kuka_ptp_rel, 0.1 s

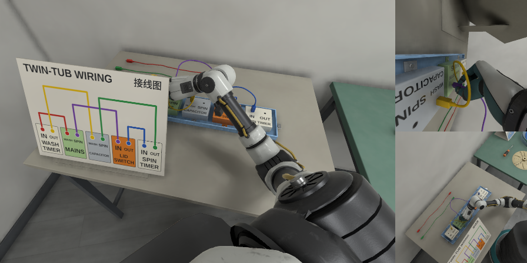R joints 19 33 108 61 -66 -84, 575 -297 67, 73 -11 -67, 17 98 3, 0, tips 15 36 124, 16 57 126, 7 45 62, -10 43 56, -22 42 51. Torso joints 315. Base. Camera 79 -46 557, 49 -36 -80, -56 -83 3

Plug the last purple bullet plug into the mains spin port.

PTP_REL {A1 -0.41, A2 -0.70, A3 0.77, A4 -2.20, A5 0.53, A6 1.74}
